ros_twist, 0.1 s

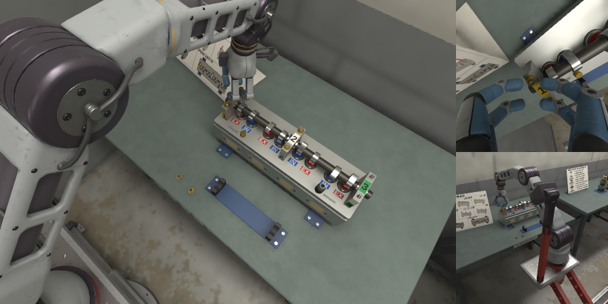R 915 40 1063, -10 8 -99, -60 -80 0, 23, tips 18 -20 130, 18 20 130, -18 19 131, -18 -19 131. Base. Camera 558 -249 1639, 32 28 -91, 65 -76 -1

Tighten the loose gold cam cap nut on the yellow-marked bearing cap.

twist: {linear: {x: -0.007, y: -0.041, z: 0.009}, angular: {x: -0.01, y: 0.03, z: 2.28}}
gripper: {position: 0.024}
thumb: {thumb_x: 0.000, thumb_y: 0.000, thumb_z: 0.000}
index: {index_x: 0.000, index_y: 0.000, index_z: 0.000}
middle: {middle_x: 0.000, middle_y: 0.000, middle_z: 0.000}
ring: {ring_x: 0.000, ring_y: 0.000, ring_z: 0.000}
cmd_vel: {linear: {x: 0.000, y: 0.000}, angular: {z: 0.00}}
